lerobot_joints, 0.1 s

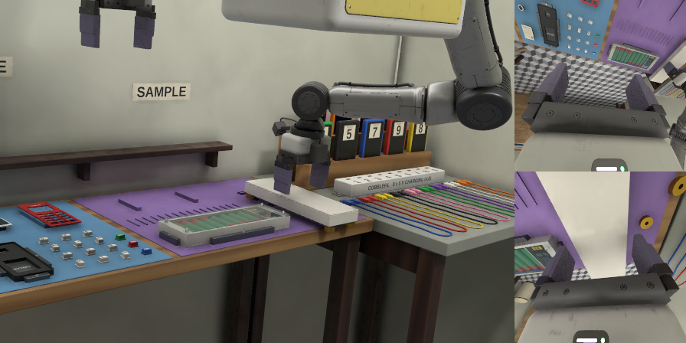R joints -8 48 -20 114 39 -84 36, 328 -353 62, 4 0 -100, -8 -100 0, 94. L joints 75 26 -79 116 80 -99 88, 420 51 333, 0 0 -100, 0 -100 0, 94. Torso joints 487. Base. Camera -563 778 405, 65 -73 -22, -73 -68 9
{"right_j1.pos": -7.5, "right_j2.pos": 47.7, "right_j3.pos": -20.5, "right_j4.pos": 114.3, "right_j5.pos": 38.8, "right_j6.pos": -84.1, "right_j7.pos": 36.1, "right_grip.pos": 100, "left_j1.pos": 74.9, "left_j2.pos": 26.2, "left_j3.pos": -79.2, "left_j4.pos": 116.5, "left_j5.pos": 79.5, "left_j6.pos": -99.5, "left_j7.pos": 88.2, "left_grip.pos": 100, "t1.pos": 487.4, "forward.pos": 0.0, "left.pos": 0.0, "turn_left.pos": 0.0}

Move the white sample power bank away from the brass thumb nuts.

{"right_j1.pos": -7.1, "right_j2.pos": 46.1, "right_j3.pos": -21.8, "right_j4.pos": 110.8, "right_j5.pos": 37.3, "right_j6.pos": -81.8, "right_j7.pos": 34.8, "right_grip.pos": 100, "left_j1.pos": 74.9, "left_j2.pos": 26.2, "left_j3.pos": -79.2, "left_j4.pos": 116.5, "left_j5.pos": 79.5, "left_j6.pos": -99.5, "left_j7.pos": 88.1, "left_grip.pos": 100, "t1.pos": 487.4, "forward.pos": 0.0, "left.pos": 0.1, "turn_left.pos": 0.0}
